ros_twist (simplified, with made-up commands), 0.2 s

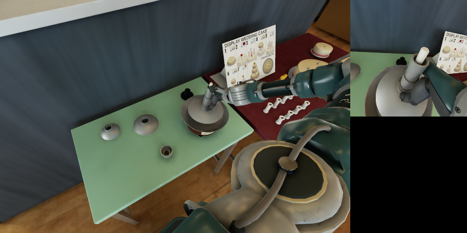R 404 -513 166, 24 27 -93, 76 -65 1, 47, tips 16 14 124, 24 76 125, 7 76 125, -10 42 56, -22 42 51. Base. Head -41 54. Camera 107 -55 784, 44 -38 -81, -65 -76 0

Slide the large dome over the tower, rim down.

twist: {linear: {x: -0.002, y: 0.001, z: -0.025}, angular: {x: 0.00, y: 0.00, z: 0.00}}
gripper: {position: 0.032}
thumb: {thumb_x: 0.000, thumb_y: 0.000, thumb_z: 0.000}
index: {index_x: 0.000, index_y: 0.000, index_z: 0.000}
middle: {middle_x: 0.000, middle_y: 0.000, middle_z: 0.000}
ring: {ring_x: 0.000, ring_y: 0.000, ring_z: 0.000}
little: {little_x: 0.000, little_y: 0.000, little_z: 0.000}
cmd_vel: {linear: {x: 0.000, y: 0.000}, angular: {z: 0.00}}
head: {pan: 0.00, tilt: 0.00}
